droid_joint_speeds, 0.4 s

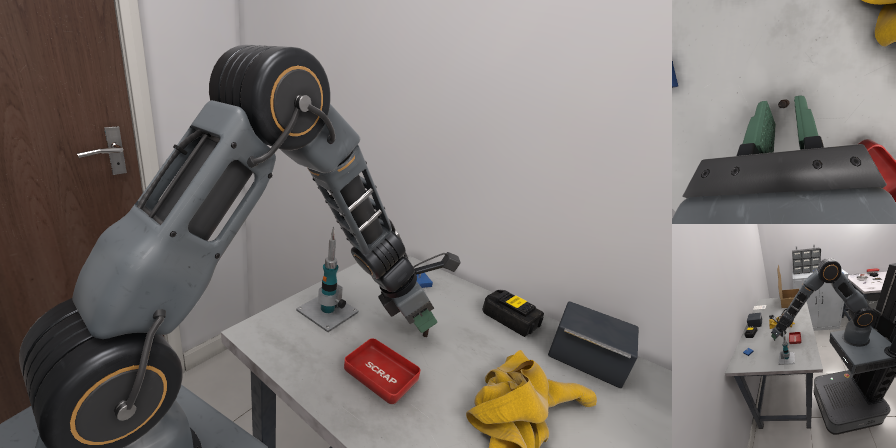R joints 13 32 113 -80 18 106, 547 -171 869, 42 -40 -81, -69 -72 0, 26. Torso joints 466. Base. Camera -60 -319 1317, 79 47 -40, 53 -84 7

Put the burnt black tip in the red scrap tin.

[0.02, 0.15, -0.05, -0.32, -0.02, 0.32, 0.72, 0.000, 0.000, 0.000, 0.000]
